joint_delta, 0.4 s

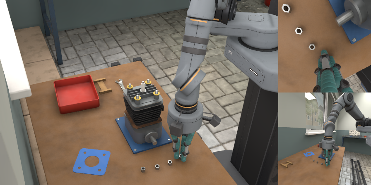R joints 33 -79 51 105 -7 28 29, 448 182 16, 0 0 -100, 17 -99 0, 12. Torso joints 777. Base. Camera 863 844 852, -30 -74 -61, -92 38 0

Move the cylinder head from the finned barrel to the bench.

R500500503499501498499514
